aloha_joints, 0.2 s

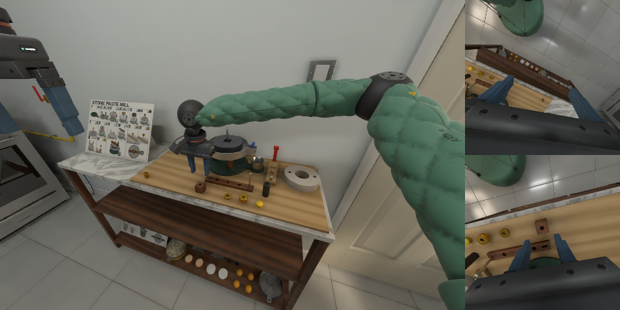R joints 108 15 -97 109 -75 82 -73, 604 158 103, 1 0 -100, 25 97 0, 46. L joints 156 74 -108 135 136 -109 66, 376 347 354, 0 0 -100, 0 100 0, 110. Torso joints 443. Camera 149 11 446, 86 5 -51, 6 -100 0
[2.722, 1.293, -1.877, 2.348, 2.369, -1.911, 1.149, 1.00, 1.887, 0.255, -1.694, 1.903, -1.311, 1.433, -1.275, 0.42, 0.443]

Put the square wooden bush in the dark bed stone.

[2.722, 1.293, -1.877, 2.348, 2.369, -1.911, 1.149, 1.00, 1.884, 0.248, -1.700, 1.915, -1.314, 1.421, -1.258, 0.42, 0.443]
